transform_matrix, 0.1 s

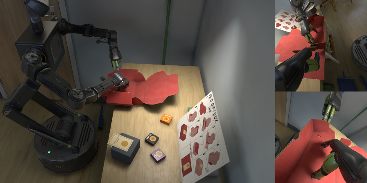R 487 -33 795, 1 3 -100, 13 99 3, 96, tips 15 -11 122, 24 106 124, 6 106 125, -10 40 66, -21 39 60. L 413 185 842, -5 9 -99, -37 92 10, 39, tips 26 -83 89, 25 -135 106, 4 -139 114, -10 -38 59, -21 -38 55. Base. Camera 641 -1244 1888, -2 74 -67, 100 5 2
right matrix: -0.991 0.133 0.007 0.487 0.133 0.991 0.028 -0.033 -0.004 0.029 -1.000 0.795; gripper: 0.096; thumb: 0.015 -0.011 0.122; index: 0.024 0.106 0.124; middle: 0.006 0.106 0.125; ring: -0.010 0.040 0.066; little: -0.021 0.039 0.060
left matrix: -0.929 -0.367 -0.046 0.413 -0.370 0.925 0.089 0.185 0.010 0.100 -0.995 0.842; gripper: 0.039; thumb: 0.026 -0.083 0.089; index: 0.025 -0.135 0.106; middle: 0.004 -0.139 0.114; ring: -0.010 -0.038 0.059; little: -0.021 -0.038 0.055
base: 0.000 0.000 0.000

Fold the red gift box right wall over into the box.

right matrix: -0.991 0.134 -0.011 0.485 0.134 0.991 -0.003 -0.036 0.011 -0.005 -1.000 0.781; thumb: 0.015 -0.008 0.123; middle: 0.005 0.105 0.127; little: -0.021 0.039 0.059
left matrix: -0.951 -0.304 -0.064 0.425 -0.310 0.935 0.171 0.156 0.008 0.183 -0.983 0.848; thumb: 0.026 -0.084 0.088; index: 0.025 -0.138 0.103; little: -0.020 -0.038 0.055
